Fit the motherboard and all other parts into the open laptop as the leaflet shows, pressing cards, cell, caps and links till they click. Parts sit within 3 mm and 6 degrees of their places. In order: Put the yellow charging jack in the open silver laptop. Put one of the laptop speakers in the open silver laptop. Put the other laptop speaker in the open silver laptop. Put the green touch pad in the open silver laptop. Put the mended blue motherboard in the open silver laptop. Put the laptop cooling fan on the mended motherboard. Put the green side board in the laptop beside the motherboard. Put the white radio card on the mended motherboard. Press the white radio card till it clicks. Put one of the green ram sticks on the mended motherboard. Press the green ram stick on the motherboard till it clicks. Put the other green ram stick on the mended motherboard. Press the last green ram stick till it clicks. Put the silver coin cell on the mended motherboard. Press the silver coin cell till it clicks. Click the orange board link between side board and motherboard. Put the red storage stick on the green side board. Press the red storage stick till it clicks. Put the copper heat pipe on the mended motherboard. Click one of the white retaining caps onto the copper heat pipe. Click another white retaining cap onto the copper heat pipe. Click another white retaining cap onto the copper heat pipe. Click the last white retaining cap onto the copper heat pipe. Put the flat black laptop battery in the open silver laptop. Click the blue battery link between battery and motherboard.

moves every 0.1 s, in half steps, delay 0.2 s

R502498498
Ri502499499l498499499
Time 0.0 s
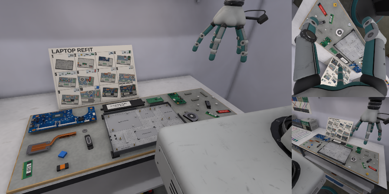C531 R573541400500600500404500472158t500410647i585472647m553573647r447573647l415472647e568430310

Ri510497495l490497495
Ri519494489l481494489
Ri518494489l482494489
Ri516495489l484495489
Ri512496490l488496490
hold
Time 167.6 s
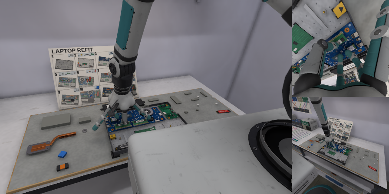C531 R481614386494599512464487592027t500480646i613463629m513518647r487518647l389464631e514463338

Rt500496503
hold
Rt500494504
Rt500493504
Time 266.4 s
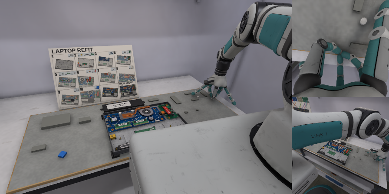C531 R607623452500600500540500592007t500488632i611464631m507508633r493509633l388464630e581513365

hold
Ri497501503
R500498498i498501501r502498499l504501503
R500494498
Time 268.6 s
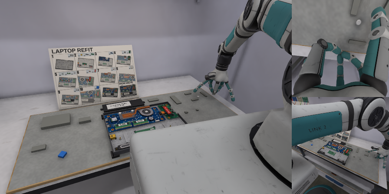C531 R605614451500600500539500592006t500489633i602467638m507508633r493509633l399467638e581504365

R405480451500478500500
R401486449500476500500
R397488448500476500500
R398490446498476500500
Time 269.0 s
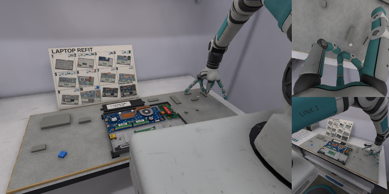C531 R587610443500600500525499597006t500489633i602467638m507508633r493509633l399467638e573487363

R399494448498476502500
R399496448500476502500
R399496448500478502500
R399494448500478500500
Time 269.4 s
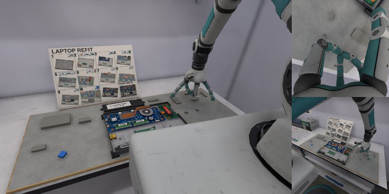C531 R565608432500600500507500600006t500489633i602467638m507508633r493509633l399467638e562475359

R399496448498478500500
R399500448498478502500
R401502449500478502500
R401502449500480500500
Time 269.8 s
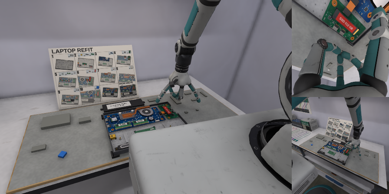C531 R544608421501600500491500600006t500489633i602467638m507508633r493509633l399467638e551468355

R399502448500480500500
R400504446500480502500
R401506449500482502500
R405506451500484502500
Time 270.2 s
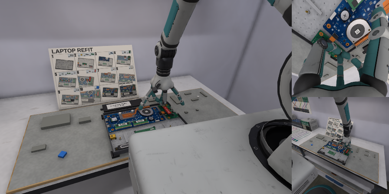C531 R522609410501600500475500597006t500489632i602467638m507508633r493509633l399467638e539465351

R413510453498488502500
R426512459500492500500
R446512473
R465512482500498502500
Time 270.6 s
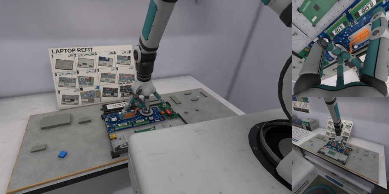C531 R502611400501600500466500594006t500489632i602467638m507508633r493509633l399467638e527465347

R482510489
R493508493
hold
hold
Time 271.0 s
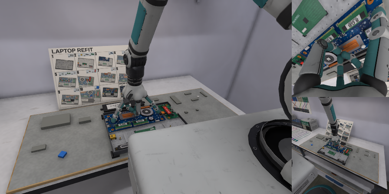C531 R495614397500600500464500593006t500489632i602467638m507508633r493509633l399467638e522467346

hold
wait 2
R506498501
hold
hold
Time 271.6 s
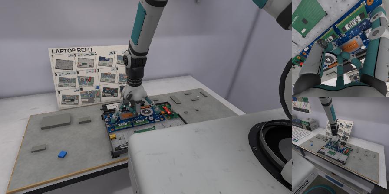C531 R495614397500600500464500593006t500489632i602467638m507508633r493509633l399467638e521467346

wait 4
R503502496
R503506494
R503508494
R502508498
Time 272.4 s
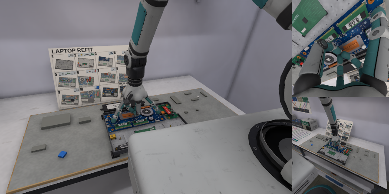C531 R495614397500600500464500593006t500489632i602467638m507508633r493509633l399467638e522467346

R502508498
R502508498
R502508498
R502506498
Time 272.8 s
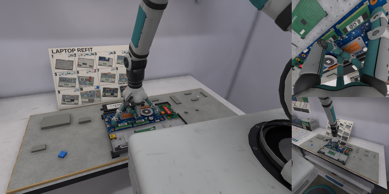C531 R495617396500600500464500593006t500489632i602467638m507508633r493509633l399467638e521468347

R502508498
R502510498r502498499
R502512498
R502512498
